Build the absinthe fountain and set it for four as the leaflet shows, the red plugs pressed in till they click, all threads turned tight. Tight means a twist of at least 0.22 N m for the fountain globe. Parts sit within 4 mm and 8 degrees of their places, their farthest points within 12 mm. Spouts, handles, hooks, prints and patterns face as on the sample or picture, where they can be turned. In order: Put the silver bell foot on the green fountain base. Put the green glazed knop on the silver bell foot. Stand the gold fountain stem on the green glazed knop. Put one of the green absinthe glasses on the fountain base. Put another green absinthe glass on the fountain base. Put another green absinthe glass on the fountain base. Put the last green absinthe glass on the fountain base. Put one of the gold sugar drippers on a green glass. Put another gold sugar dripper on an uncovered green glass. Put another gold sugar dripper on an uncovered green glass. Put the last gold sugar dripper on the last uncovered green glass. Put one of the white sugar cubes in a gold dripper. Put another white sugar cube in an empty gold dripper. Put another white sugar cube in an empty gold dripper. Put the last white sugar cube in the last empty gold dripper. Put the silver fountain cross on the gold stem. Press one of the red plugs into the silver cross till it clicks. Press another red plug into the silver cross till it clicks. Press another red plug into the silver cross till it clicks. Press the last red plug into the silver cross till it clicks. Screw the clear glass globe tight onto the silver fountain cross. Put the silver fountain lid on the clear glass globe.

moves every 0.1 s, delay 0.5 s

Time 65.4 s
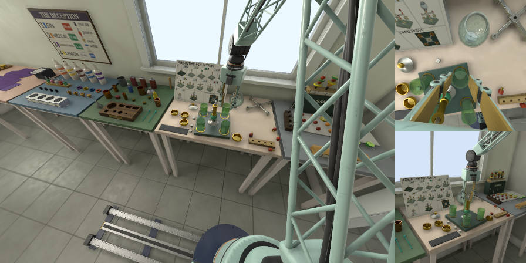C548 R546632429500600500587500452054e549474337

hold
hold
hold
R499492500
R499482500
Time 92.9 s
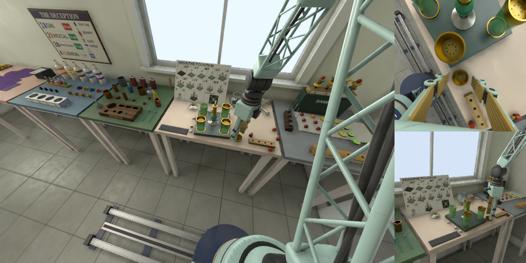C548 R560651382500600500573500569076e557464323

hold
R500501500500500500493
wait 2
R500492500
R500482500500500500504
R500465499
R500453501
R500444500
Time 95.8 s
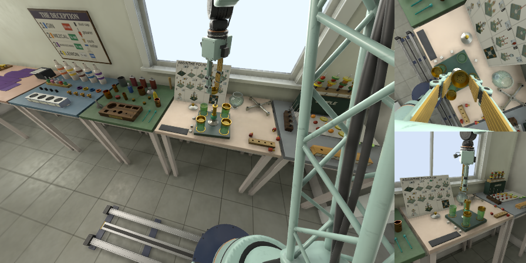C548 R518598426501600498572500570057e537463320

R499525500
R500513500
R500507500
hold
hold
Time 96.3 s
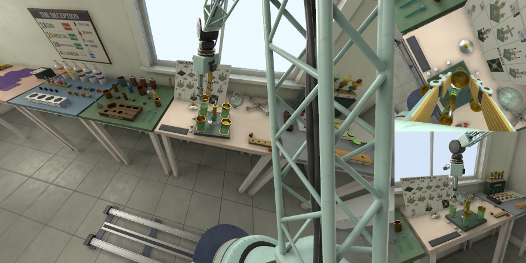C548 R509618435501600499571500570057e530475336

hold
R500505500
R500510500
R500513500
R500511500500500500513
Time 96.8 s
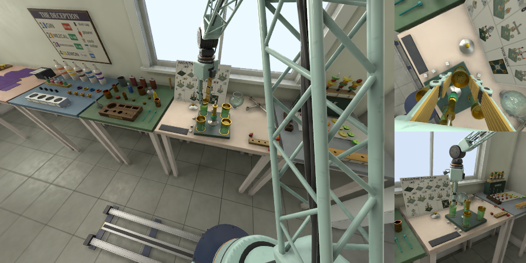C548 R509626435500600500571500570057e530477338

R500507500
hold
hold
hold
hold
R500492500
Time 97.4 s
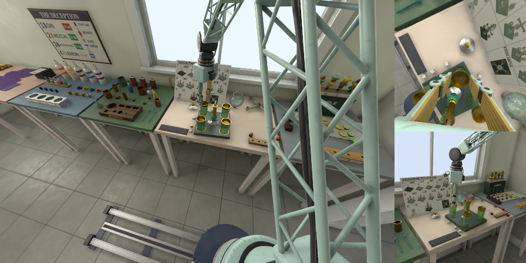C548 R509630435500600500571500570057e529479340

R500484499500499499500
R497479496498497498500
R494482493496494496500
R490489489493490493500
R487494485492488491464
R485499484492486489500
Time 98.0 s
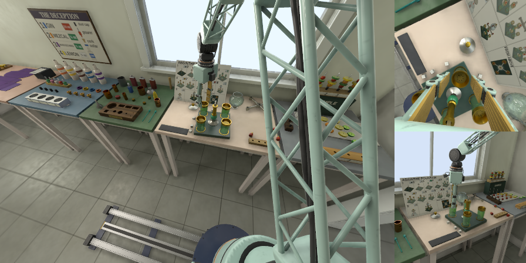C548 R509630435500600500571500570070e529479339

R486499482492486488500
R486499483492486487500
R486499483493486487500
R485498483494486487500
R485498482494486487500
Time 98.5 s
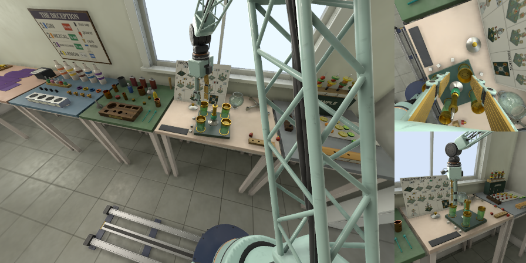C548 R506622431508599493561500579070e524478338

R486499483495486487500
R486499484495486487500
R486498483496486486500
R486500484497486486500
R487506484498487487500
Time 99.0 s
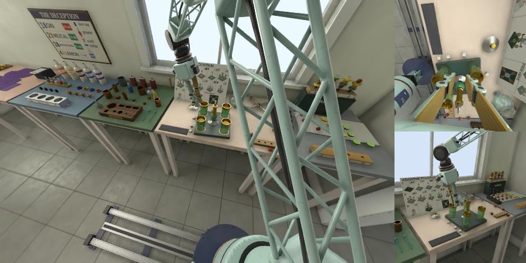C548 R498621422532594487539499592034e510483338

R488515487499488489500
R491532490499492492500
R495543494499495495500
R499550498
R499545499
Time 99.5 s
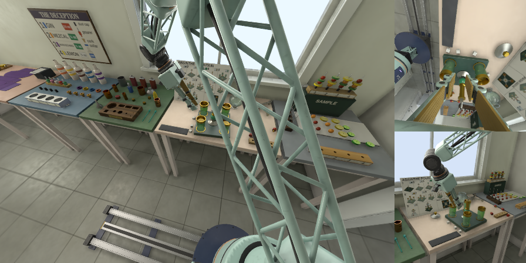C548 R491620413555583492515500599034e494486334

R499534499
R500522500
R500511500
R500506500
hold
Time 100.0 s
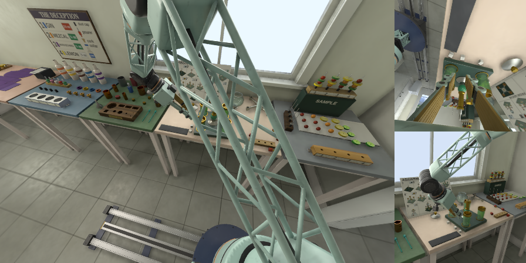C548 R487637409566575499501500600034e481496336

R500501500
R500500500500500500500
hold
hold
R500505500500501500500
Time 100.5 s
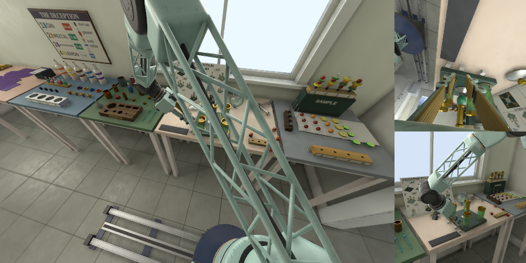C548 R487648409566575499502500600034e479502340

R500511501500502500500
R500515501500502500500
R500513500500501500479
R499508500
R500505500
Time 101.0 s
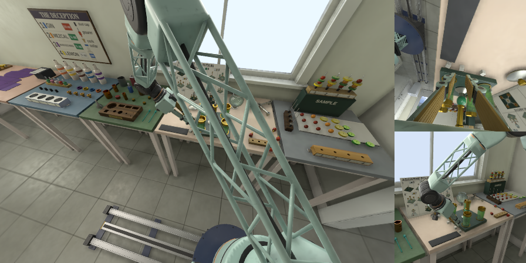C548 R487648409566575499502500600034e479502340

hold
hold
hold
R500500500500500500497
R500500500500501500497
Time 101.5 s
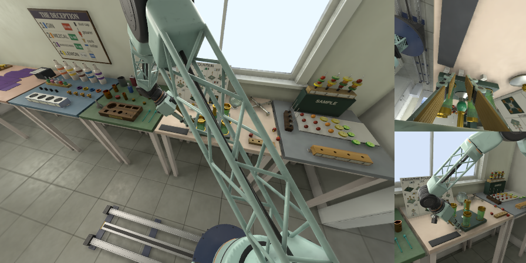C548 R487654409566575497504500600029e477506343

hold
R500501500500500500500
R500499500
R500493500
R500483500
R501467500
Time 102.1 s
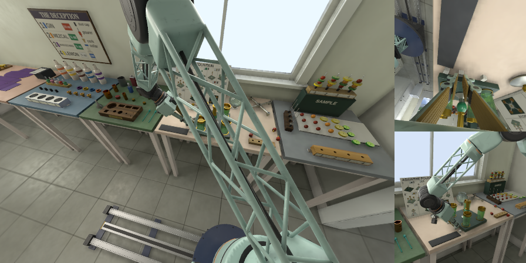C548 R487654409566575497504500600015e477506343

R502454501
R507447502
R512447505500501500500
R519448507500502499500
R525451509
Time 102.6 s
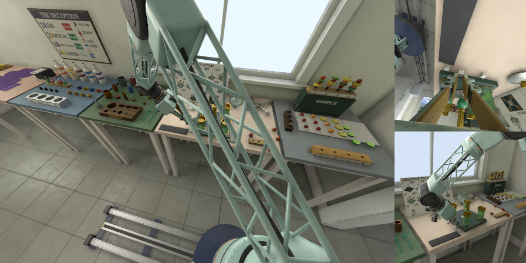C548 R487651409566575497504500600015e478504342

R530455511499502499500
R535457513499502499500
R539462514500503498500
R542466515500503498500
R545476517500503498500
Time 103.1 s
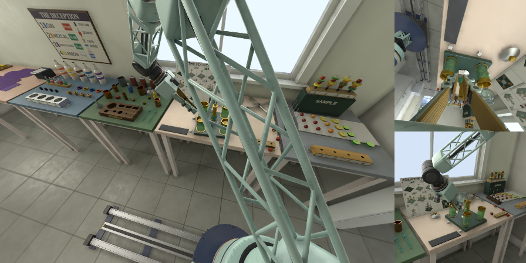C548 R493623411565576497505499600015e487490334

R550485518
R552498518500502498500
R551508518500503498500
R548520518
R543529516501502499500
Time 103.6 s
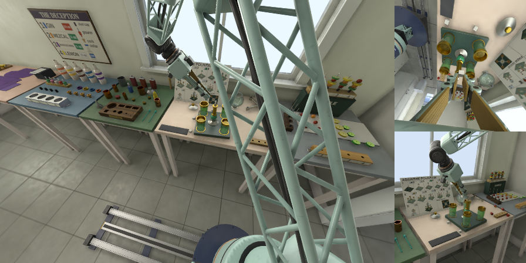C548 R510604417565576494509500600015e502480331

R531536511501501499500
R519540507
R508533503
R503523501
R499512500
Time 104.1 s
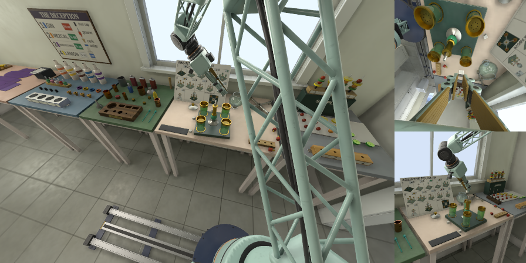C548 R538606427565576490514501599015e515481338

R499507500
hold
hold
hold
R500504500
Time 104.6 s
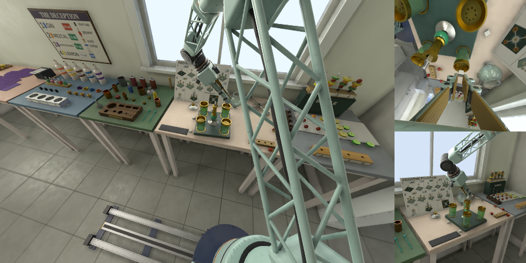C548 R545621430565575489515501599015e518489347

R500508499
R500512499
R500512500
R500512501
R500510500500500500504
hold
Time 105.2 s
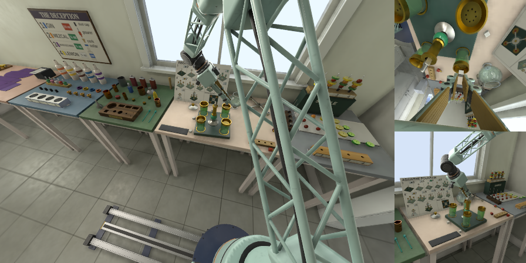C548 R545623430565575490515500599015e517489347

R500502500
hold
hold
hold
hold
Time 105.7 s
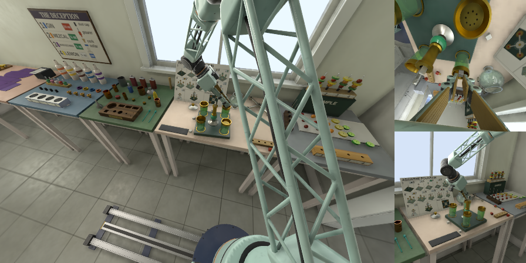C548 R545628430565575490515500599015e517492349

R500491500
R500481500
R498468502500498501500
R496464506500495502500
R492472510500490504500
R489488514500486505500
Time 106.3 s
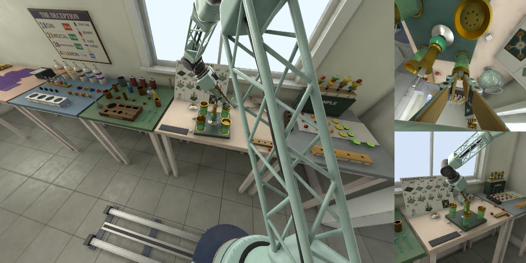C548 R545629430565575490515500599020e517492350

R487507517500483505500
R485518518500481506514
R485523519500480507500
R485523519500480507500
R485523519499480507500
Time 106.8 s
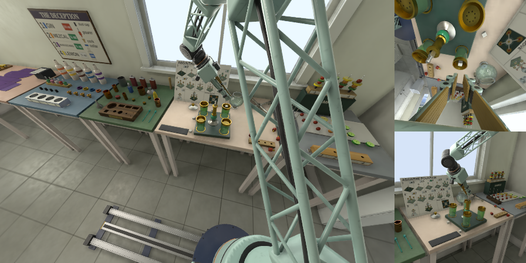C548 R543615432563577495507500600020e518484343

R485524518499480508500
R485524518498480508500
R486526518498481508500
R488535515498484506500
R491540510499489505500
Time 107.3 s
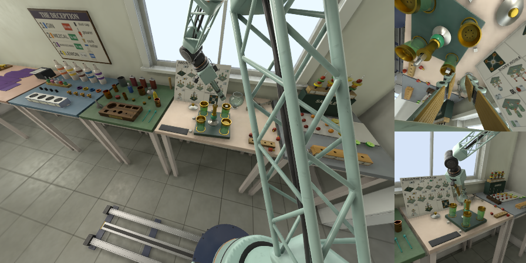C548 R536623441554583513475501597034e518482340

R494535506500494503500
R498524502501497502500
R500514501
R501508500
R500503500
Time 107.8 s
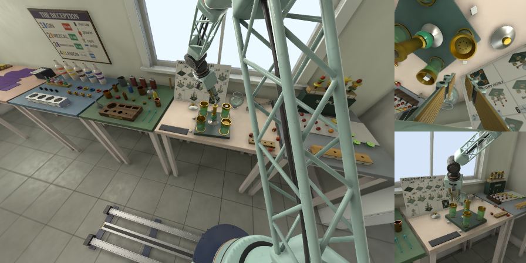C548 R529636450539589524445502584034e520485344

hold
hold
hold
R500506500
R500511499
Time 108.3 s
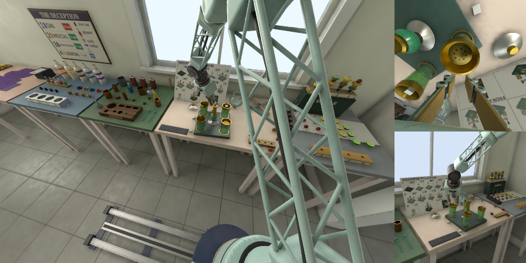C548 R527648452535590526440500580034e520490348

R500515500
R500513500500500500479
R500509500
R500504500
hold
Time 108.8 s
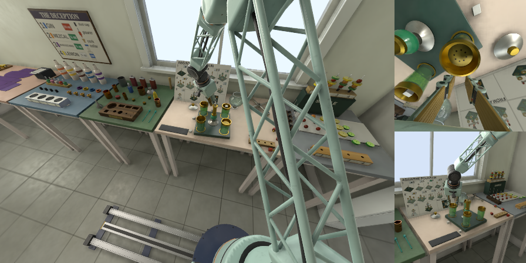C548 R527650452535590526440500580034e520490349

hold
hold
hold
hold
R500492500
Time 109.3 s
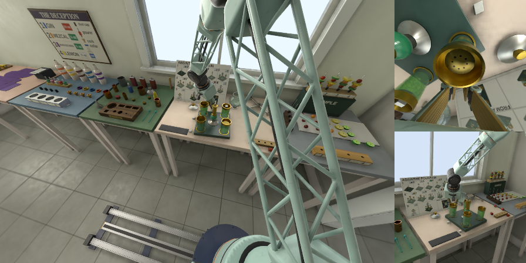C548 R527655452535590526441500580016e519493351

R500482500
R500465500
R500452500
R501444497499501500500
R501444494499502500500
R504449485499506500500
R506453474500511500500
R509462462500515499500
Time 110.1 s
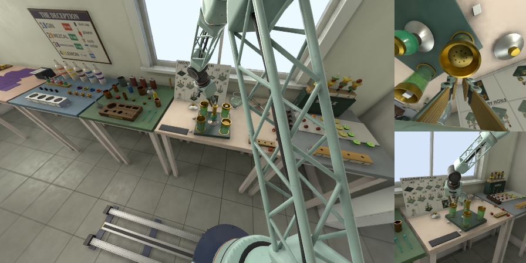C548 R527647452535590526440500580015e520489348

R510473453499518499500
R511485449498520499500
R512491448498521499500
R512499448498521499500
R512505447498521499500
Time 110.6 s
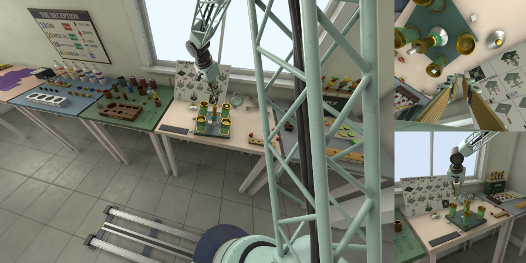C548 R529620446536590524447499585015e524474333

R511511448498521500500
R511515448497521500500
R511517453497519500500
R509516460497516500500
R505514474498511500500
